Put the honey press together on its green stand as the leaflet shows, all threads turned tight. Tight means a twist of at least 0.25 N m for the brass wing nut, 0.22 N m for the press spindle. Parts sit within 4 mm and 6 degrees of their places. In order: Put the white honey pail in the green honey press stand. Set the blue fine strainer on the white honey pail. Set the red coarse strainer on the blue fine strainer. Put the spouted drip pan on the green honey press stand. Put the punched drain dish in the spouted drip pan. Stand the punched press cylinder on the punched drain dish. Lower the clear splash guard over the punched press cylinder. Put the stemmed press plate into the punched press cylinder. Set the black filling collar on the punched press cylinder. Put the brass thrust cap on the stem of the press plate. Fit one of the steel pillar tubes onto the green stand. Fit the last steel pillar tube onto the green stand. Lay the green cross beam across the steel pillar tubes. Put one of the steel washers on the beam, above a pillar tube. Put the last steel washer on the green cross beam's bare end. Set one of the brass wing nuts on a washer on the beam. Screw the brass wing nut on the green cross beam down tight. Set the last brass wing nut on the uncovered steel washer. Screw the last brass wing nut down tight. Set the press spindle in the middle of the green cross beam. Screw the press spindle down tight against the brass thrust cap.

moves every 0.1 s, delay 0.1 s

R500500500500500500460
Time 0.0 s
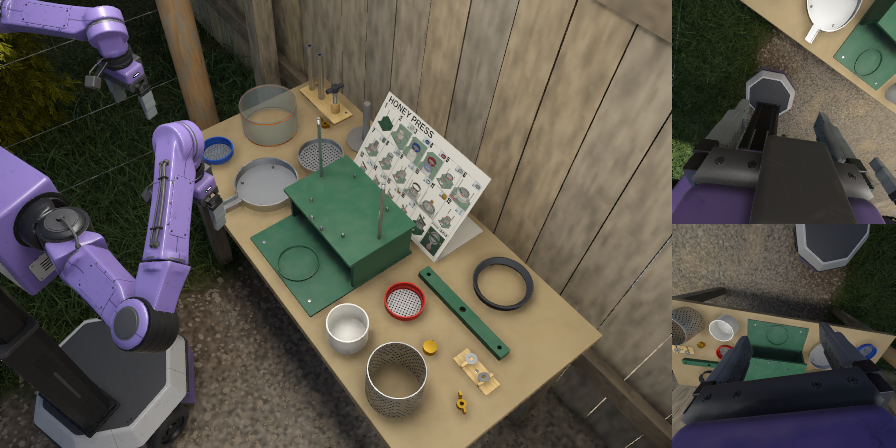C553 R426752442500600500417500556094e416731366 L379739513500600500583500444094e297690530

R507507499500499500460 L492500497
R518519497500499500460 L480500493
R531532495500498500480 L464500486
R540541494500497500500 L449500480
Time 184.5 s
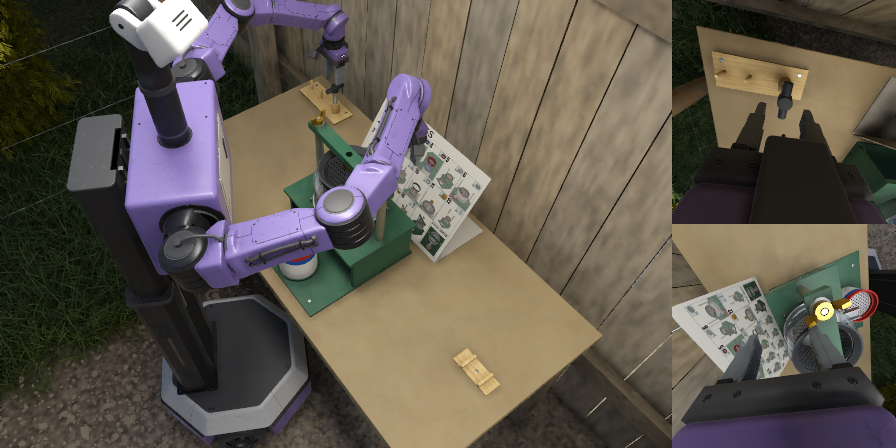C553 R538761483499600500410500456066e504710406 L496815631500600500558500418049e432726589

R502500465500487500500e503505465
R493500466500487500500e502504463
R486500473500487500500e500502467
R477500486500488500500e499500477
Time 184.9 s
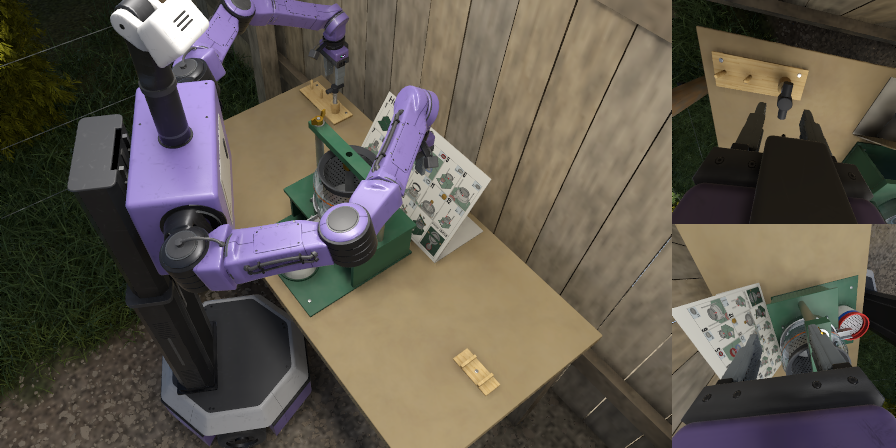C553 R539761474500600500417500444066e504711397 L496815631500600500558500418049e432726589

R470500498500488500500e499499487
R470500512500488500500e500499502
R474500523500487500500e501500515
R479500534500487501500e501501529
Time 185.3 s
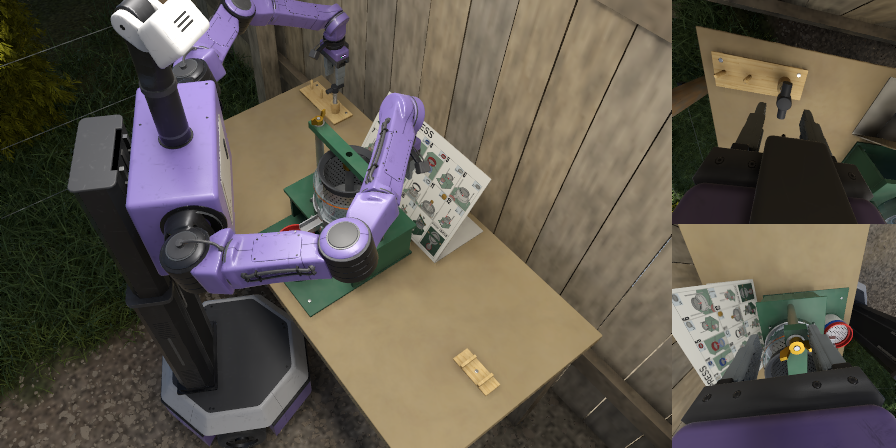C553 R530761472501600500427501432066e504711393 L496815630500600500558500418049e432726589

R484500537500488501500e500501533
R491500520500492501500e500502517
R497501495500496500500e501503494
R502506474e501505474
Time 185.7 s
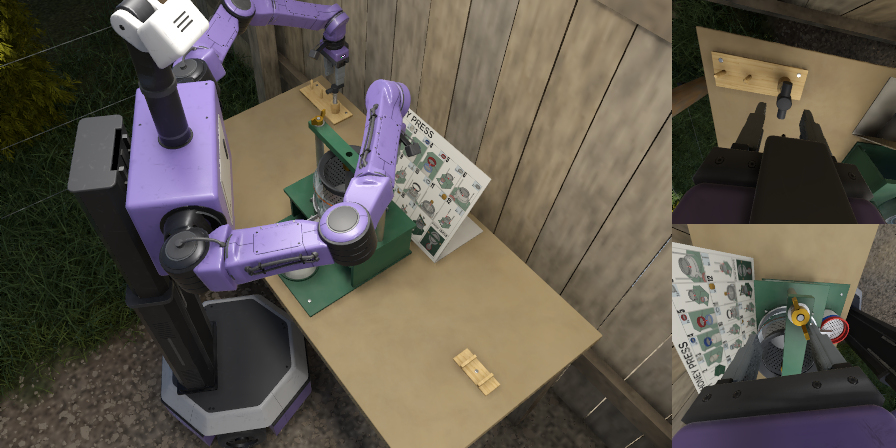C553 R525761482500600500436500423066e504711400 L496815631500600500558500418049e432726589

R504511466e501508469
R503511474
hold
hold
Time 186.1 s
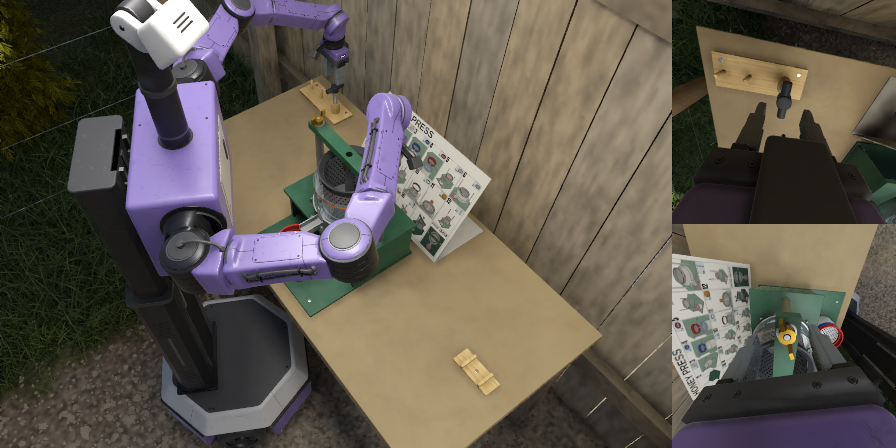C553 R526764472500600501437501423066e505714391 L496815630500600500558500418049e432726589

hold
hold
hold
hold
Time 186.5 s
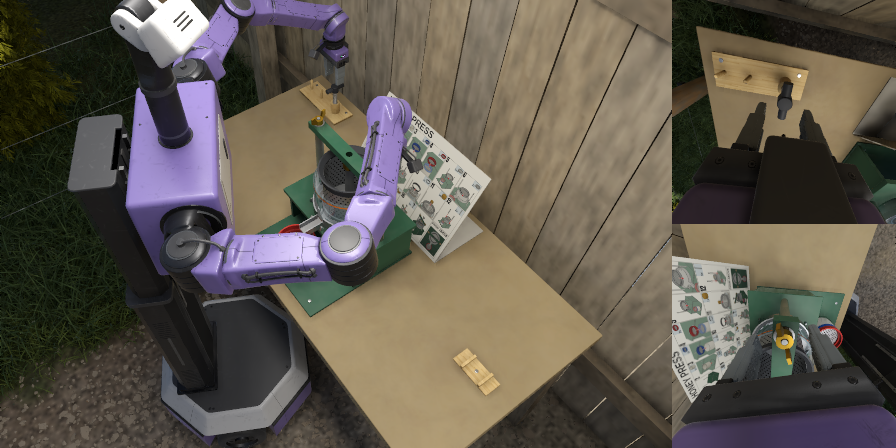C553 R526765472500600500437500423066e505714391 L496815631500600500558500418049e432726589

R500500499500495500460 L500512500
R500500499500490500460 L500524500
R500500499500491500467 L500534500
L501534499
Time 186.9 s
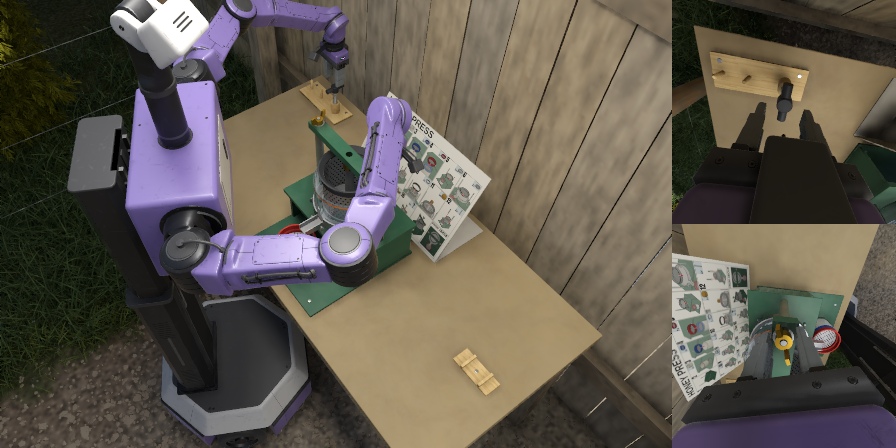C553 R526765472500600500440500420026e505714391 L496818630500600500558500418049e433727589

L500524499
R500500499500503500500
R500500499500521500500e499493501
R500500499500541500500
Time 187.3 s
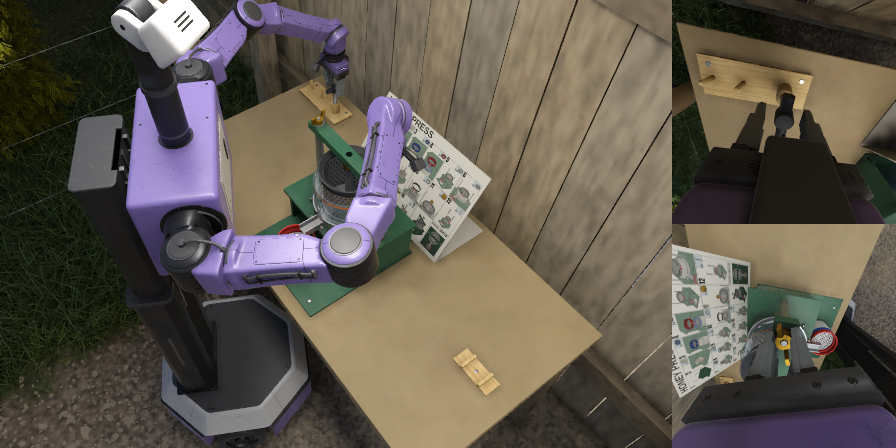C553 R526765472500600500442500419022e505714391 L496828631500600500558500418049e437731588

R500500499500556500500e496480501
R500500499500563500500
R500500499499565500500e494477503
R500500499499565500500
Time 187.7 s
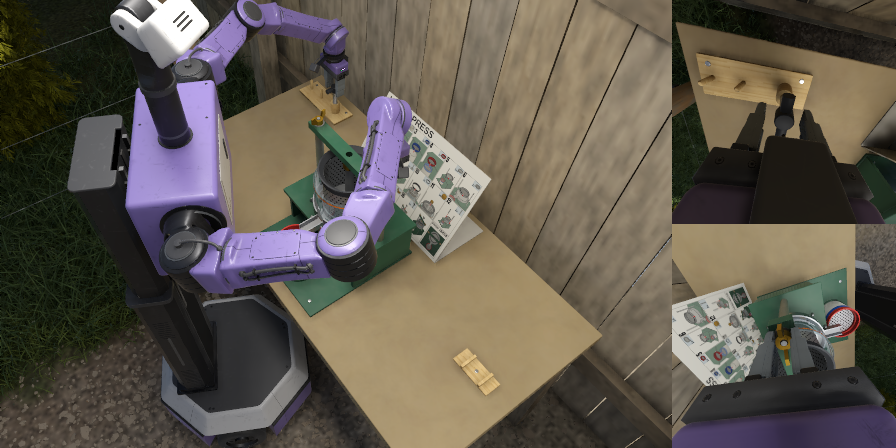C553 R526765472500600501405500469022e503706391 L496828630500600500558500418049e437731588

R500500499499565500500e493478505
R500499499500565500500
R500499500500565500500
R500499500500561500500e490477506
